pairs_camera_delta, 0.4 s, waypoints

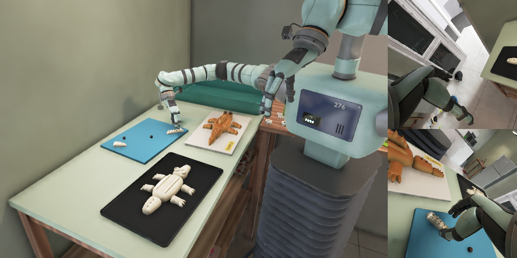R -86 -24 1219, -2 88 47, 39 44 -81, 36, tips 13 15 104, 17 63 105, 3 64 105. L 173 -51 542, -2 88 47, 74 -31 60, 81, tips 13 10 103, 18 -89 104, 3 -90 105. Base. Camera 1474, 2 -88 -47

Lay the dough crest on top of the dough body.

R: position x=-1 y=+26 z=+14 rotation rx=+0.0 ry=+0.0 rz=+0.1 grip=-13 thumb thumb_x=+0 thumb_y=+7 thumb_z=+0 index index_x=+0 index_y=-8 index_z=+0 middle middle_x=+0 middle_y=-6 middle_z=+0 | L: position x=-1 y=+0 z=+0 | base forward=+0 left=+0 turn_left=+0.0
